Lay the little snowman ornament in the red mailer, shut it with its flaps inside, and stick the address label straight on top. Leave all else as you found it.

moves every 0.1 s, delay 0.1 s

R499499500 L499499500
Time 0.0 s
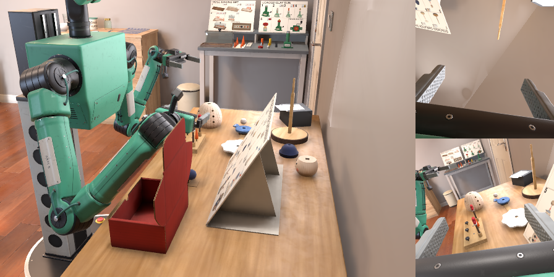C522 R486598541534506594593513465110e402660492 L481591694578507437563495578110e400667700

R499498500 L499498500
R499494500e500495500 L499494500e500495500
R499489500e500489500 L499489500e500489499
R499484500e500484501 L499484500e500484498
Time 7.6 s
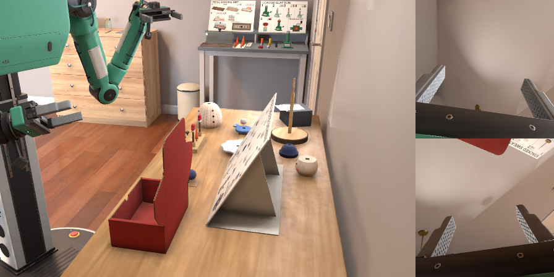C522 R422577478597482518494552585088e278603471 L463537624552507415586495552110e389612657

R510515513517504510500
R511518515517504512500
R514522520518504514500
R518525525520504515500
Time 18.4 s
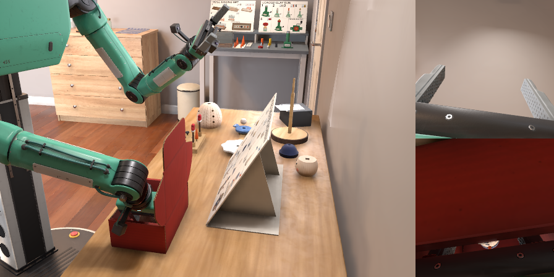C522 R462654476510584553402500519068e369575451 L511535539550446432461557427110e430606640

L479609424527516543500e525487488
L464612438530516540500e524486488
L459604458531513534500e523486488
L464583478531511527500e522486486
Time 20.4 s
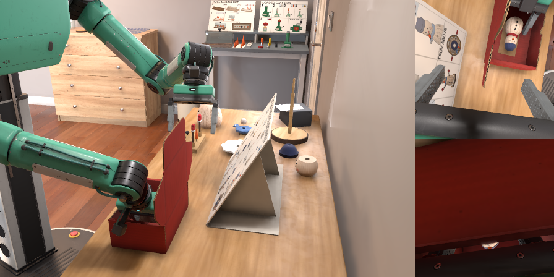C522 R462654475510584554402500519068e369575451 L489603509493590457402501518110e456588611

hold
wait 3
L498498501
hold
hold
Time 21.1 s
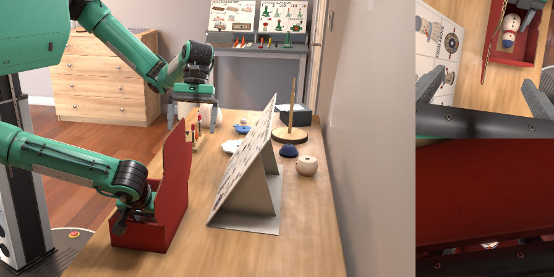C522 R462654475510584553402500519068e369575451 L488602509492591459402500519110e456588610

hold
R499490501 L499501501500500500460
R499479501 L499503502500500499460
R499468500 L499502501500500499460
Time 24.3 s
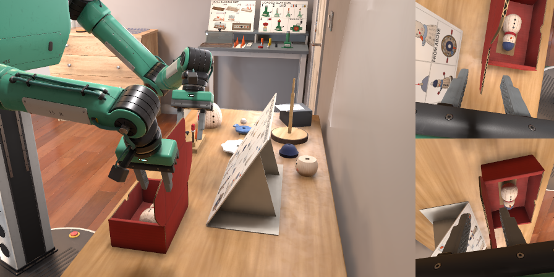C522 R474609440508590543402499519032e381546444 L487607505491591459402500520036e455589608

R500515510 L497516492
R500513509e507503508 L497514493
R499508506 L498509496
R499501502500500499500
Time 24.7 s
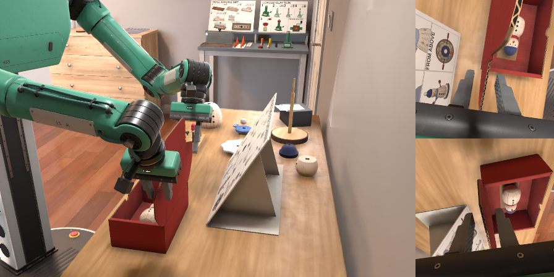C522 R474616443507590543402499519030e382549447 L486615501491591459402500520030e453590606

R498499501
R498499501500500500470 L498499501500500500470
hold
hold
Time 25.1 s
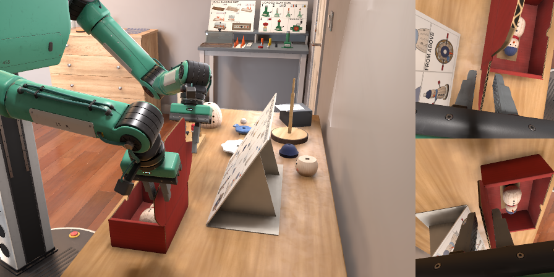C522 R474616443508590543402499519011e382550447 L486615501491591459402500520013e453591605

hold
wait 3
R498498501
R497498500
L498499501
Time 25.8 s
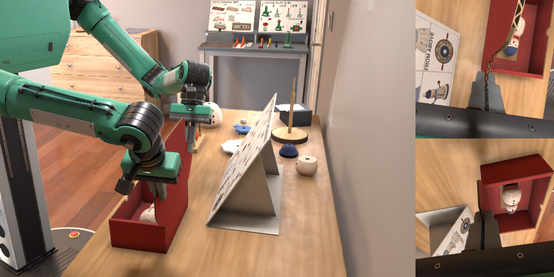C522 R474616443508590543402499519002e382550447 L486615501491591459402500520002e453591605

hold
R498498500 L499499501
hold
L499499501500499500500
R497498501500505500500 L498498501500494500500
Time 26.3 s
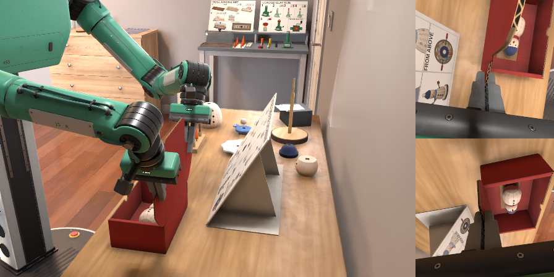C522 R474616443508590543402499519002e381550446 L486615501491591459402500520002e453591605

R495498501500512500500 L496498502500488500500
R493498502500519500500 L494499501500482499500
R492499503500524500500 L492499501500477499500
R492499504500526500500 L492499500500474500500
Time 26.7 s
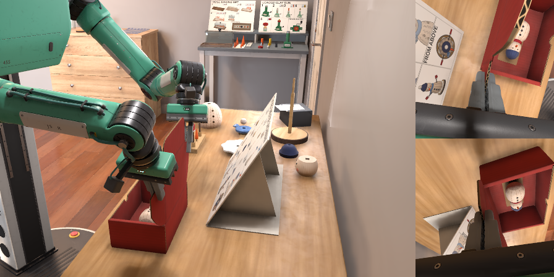C522 R473616443514590541406499535002e374552441 L485615501499591458400500503002e450593606

R493499505500527500500 L493499499500473500500
R493500506500528500500e477503487 L493499498500472500500
R494500506500527500500e481500489 L492499497500473500500
R494500507500527500500 L492499497500473500500
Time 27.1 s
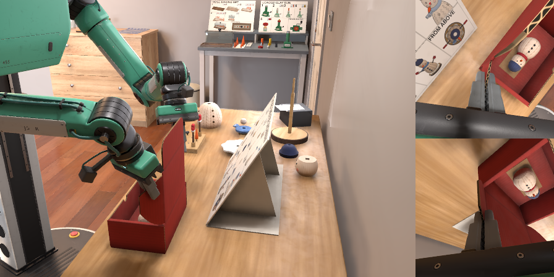C522 R470616445529590531428499570002e361555433 L482615501515591461407500463002e444598604

R495500508500527500500 L493499496500473500500
R496499508500527500500 L494499495500472500500
R497499509500527501500 L494499494500472500500
R498500510500527500500 L494499493500474500500
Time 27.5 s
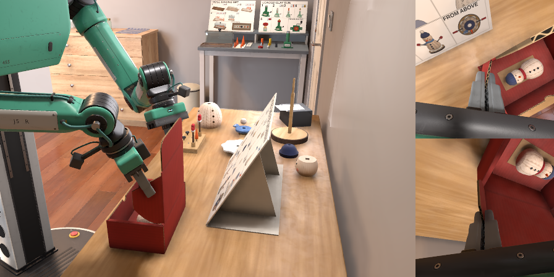C522 R468616447539591516463499593002e354555429 L480615500530591471431500428002e436602597

R499500510500526500500 L494499493500474499500
R498500511500525497500e502505503 L493499493498475497500
R496501512500523494500e497507502 L492500493497476494500
R492504512500520490500 L489502494496480490500
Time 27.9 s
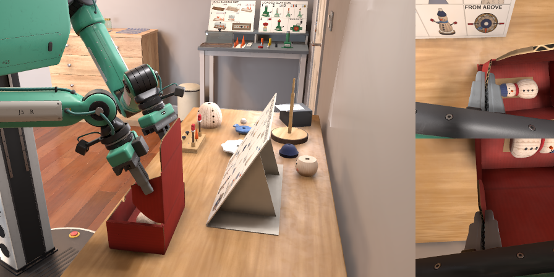C522 R467616449543590499504499600002e353557429 L477615497541590485465501406002e429603587

R490506512499515486500 L486504495495485486500
R487509511498508481500 L484507498494492481500
R485512510496503477500 L482510500494497477500
R485514510495500476500 L482513500494501476500
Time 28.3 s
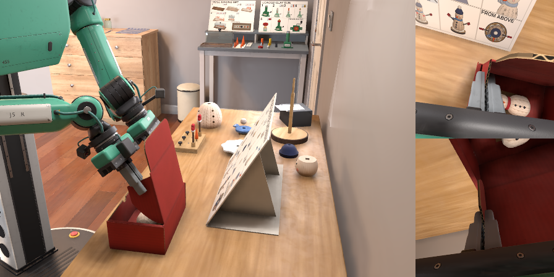C522 R463618452560579484530497595002e343564429 L473617497562578493491498400002e421607586

R486515509494498476500 L483515501495502476500
R488517509494497476500 L485517501496503476500e495508520
R490517508493497477500 L486519501496504476500e498505517
R492516508492496479500 L488519500498505478500e499503513
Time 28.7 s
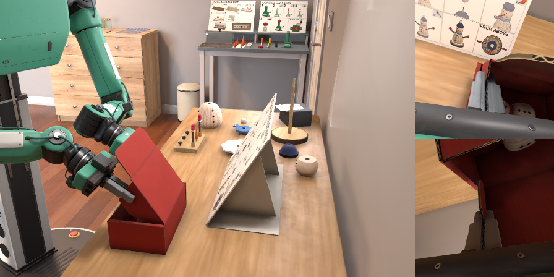C522 R457624453585549479529492595002e323581435 L466622498587548489490494401002e417612596

R494516508492496482500 L490518501499505480500e500502508
R496514507492496486500 L493515500501505485500
R497512507493496491534 L495512500502504490534
R499509506496497496500 L496508499502503495500
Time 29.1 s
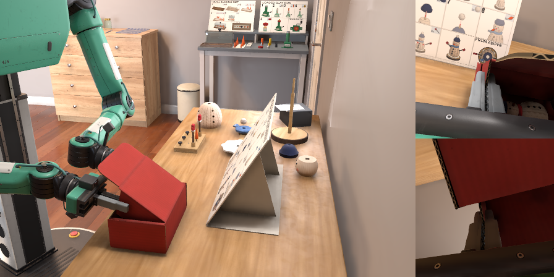C522 R453629453596519478524494597002e310602456 L463629499597518484484496401002e417613601

R500506504498499500500
hold
hold
hold
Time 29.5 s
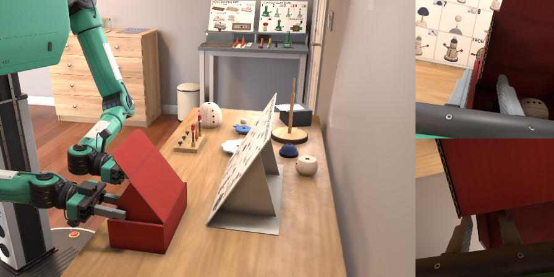C522 R453632454597514480521497598036e309607465 L462631498597513482482498402036e417613601

hold
hold
hold
R501499501 L501500502
hold
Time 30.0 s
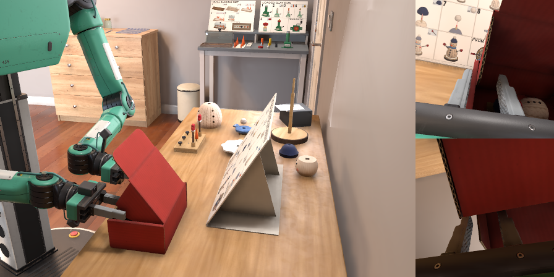C522 R453632454597514480521497598036e309607465 L462631498597514481481498402036e417613601

hold
hold
R492496503499500501500e494493488 L491496503501501501500
R483493504499499502500e486487481 L482492506502502501500
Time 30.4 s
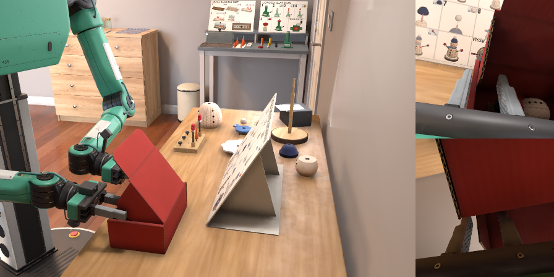C522 R453632454597514480521497598036e309607465 L462631499597514481481498402036e417613601

R473489505498498502500e477482477 L474488512502503503500
R467485508496496504514e474475471 L473486519502506507500
R471477515489492508500e482459452 L491489531501511515500
R478472521482488512500 L512494540498516523500
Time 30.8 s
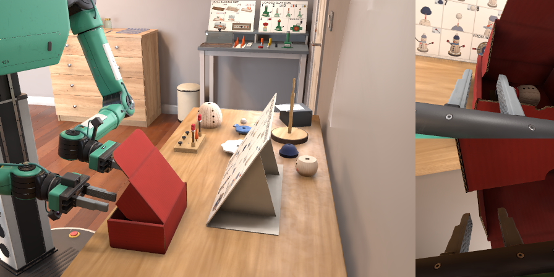C522 R441627457597519483517504599048e300599454 L452626504594523474474500404036e415614608

R485472522479486515500 L527497536496519526500e538481568
R489472522478485516500 L533497525496520526540e546470557
R493474521479485516500 L537498509496519526540e549464539
R495475520479486516500 L540498499496518526540e551460526
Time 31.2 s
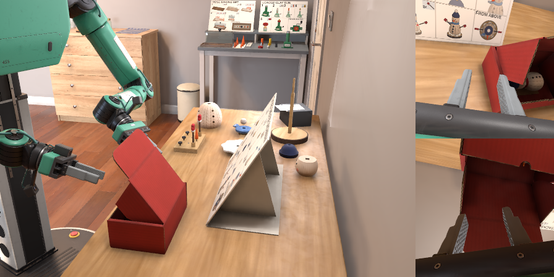C522 R435615466593536495492535593050e302574431 L464625518568553449451481415048e429607636

R499478519481486514500 L540498494497517523529e550459515
R503480518482487513500 L539498491497516522500
R506482517483488512500 L536498489497515521500
R508483517484488512500 L534497485497514520500
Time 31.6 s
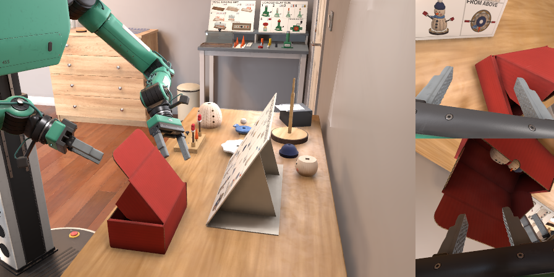C522 R435606474584554500465555576050e314556421 L480625514531568434442458430088e450590643

R509485516484489512500 L530498482497513519500e526477477
R512483517483488513500 L521497470497513519500e515493461
R516482519481487514500 L506500452497513518500
R518481519480486514500 L492502440497511515500
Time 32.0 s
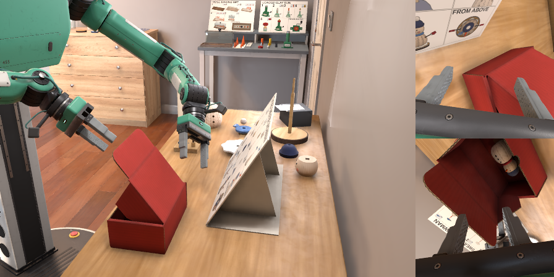C522 R440599481573568499442563552050e331543418 L491625503497569427445439444088e461580634

R518482518480486514500e558458513 L484503440498508512500
R514483516483489513500e550461515 L482503450499506508500
R510486513487492510500e537474515 L485502463499504505500
R506491510491494506500e523484510 L490501477500502503500
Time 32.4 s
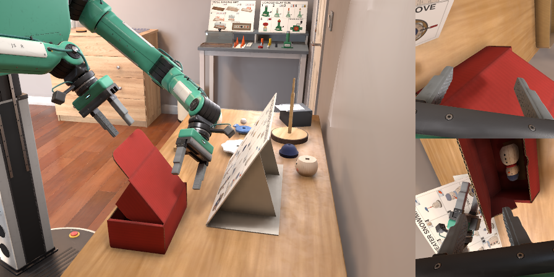C522 R447592488559580491423560522050e355526423 L485627479477564427449428452088e461582607

Re510495505 L495499490
L498499498500500500500
hold
hold
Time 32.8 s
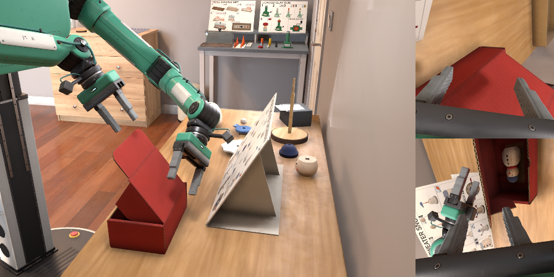C522 R448591490557581489420558516050e360522426 L484627474475564427450427453088e459581599

hold
R504508499 L496505503500499501500
R509516498500499499480 L493510504500498501500
R510517498 L492511503501498501500
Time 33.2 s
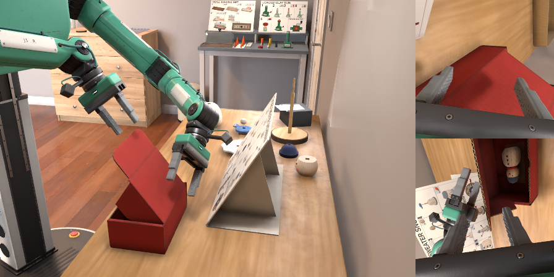C522 R450594489557581489420558516047e361523426 L483629475475564427451427453088e459582600

R509515498 L491509503
R509513499 L491505503500499501500
R508511499 L493502503
R504506500 L495500501
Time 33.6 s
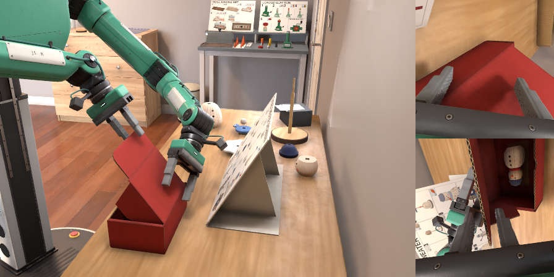C522 R454600489558581490420559515030e363528427 L479632476476564427453426451088e457585602

hold
hold
R499499501500500499470 L499499501
hold
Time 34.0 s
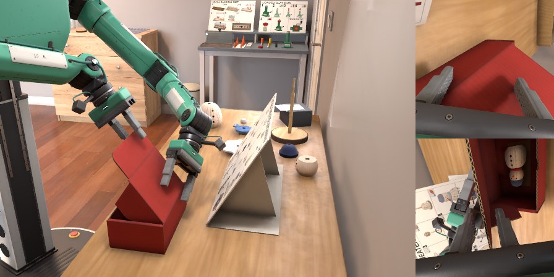C522 R455601488558581490421559515030e364529428 L479633476476564427453426451088e457585602

hold
hold
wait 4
R498499500 L498498500
hold
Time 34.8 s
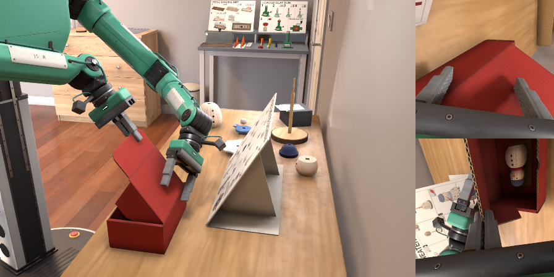C522 R455602489558581490421559515002e363529428 L479633476476564427453426451088e457585602

hold
L499499500
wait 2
R497501501499500495500
R495503501498500489500 L499499501500501499500
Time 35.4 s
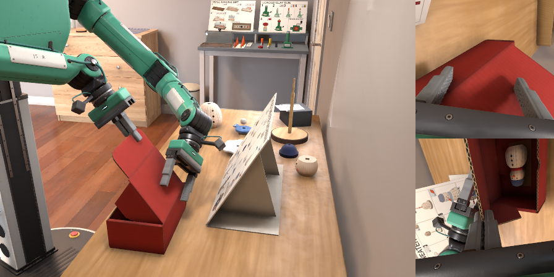C522 R455601488558581490421559515002e363529428 L479632476476564427453426451088e457585602

R492506501497500483500 L498499501
R491508502496500479500e482533497 L498499501499501499500
R491509502495500475500 L498499501499501499500
R493510502495500473500 L498499501500501499500
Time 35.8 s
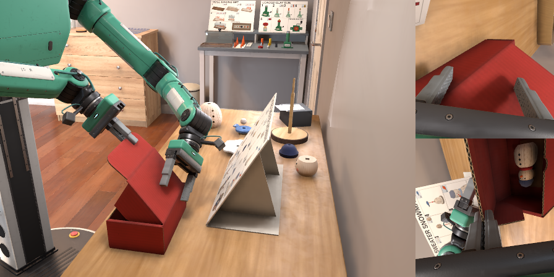C522 R452604489575565486436576512002e357539426 L478633476476564427452427452088e457585602

R494511502495500472500 L498499501500501499500
R494512502495500472500e479547511 L498499502499501499500
R495512502495500472500e484542513 L498499502499502499500
R496513502495500472500e489539517 L498499502500502499500
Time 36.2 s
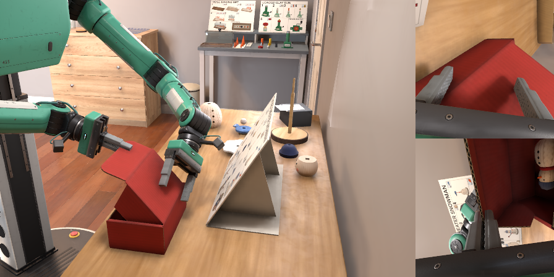C522 R449609489594530482471595506002e346559428 L478633476476564427449428453088e457586603

R497513501495500473500e495537520 L498499502500501499500
R498513501495501474500e502533522 L498499502500501499500
R499512501495501474500e509530524 L498500502500501499500
R501511501496501476500 L498499501500501499500
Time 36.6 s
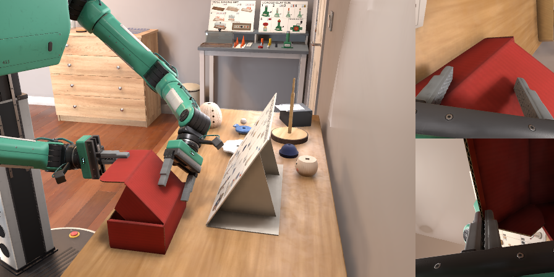C522 R447614489598488482512599499002e343575435 L478633476476564427446429455088e457586603

R501509501497500481500 L498499502500501500500
R500506501498500487518 L498498502500501500500
R500502501499500494500
L499499501
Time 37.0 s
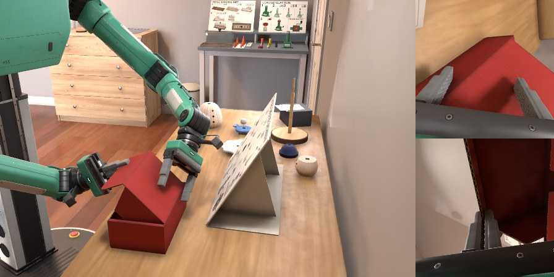C522 R448618489590459483540591494003e347584444 L478633476476564427445429456088e457586603

R500500500500501500500
hold
hold
hold
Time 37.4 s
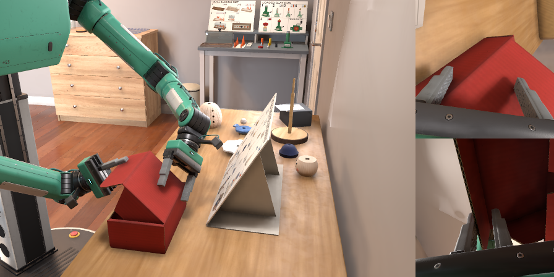C522 R448618489589458483541591493020e348584445 L478633476476564427445429456088e457586603

R502506499502500513510
R503512499505500525513e491485483
R500510499506500530500e490479479
R497506500506500532500e491476478
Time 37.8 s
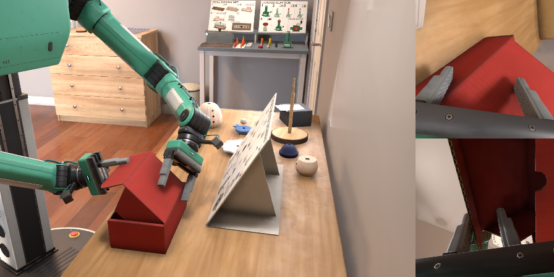C522 R448622489596481481519598498034e345582442 L478633476476564427445429456089e457586603

R496504501506500532500e496473479
R497503501506500532506e504470482 L498499501500500501497
R498504501506500531500 L498499501500501500500
R497506501506500530507e518466488
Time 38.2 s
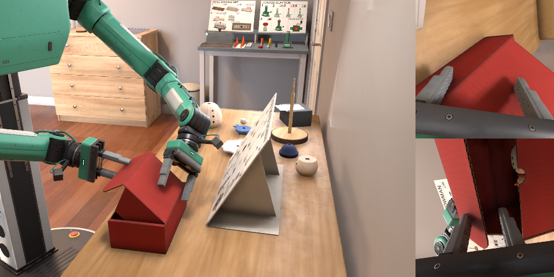C522 R447624490594529482472596506040e343570433 L478633477476564427445429456086e457586603

R497509501505500528500 L498499501499501499500
R499510501504500525507 L498500501499501499500
R499510501503500519500 L497500502499502499500
R499510500503500514503 L497500502500502499500
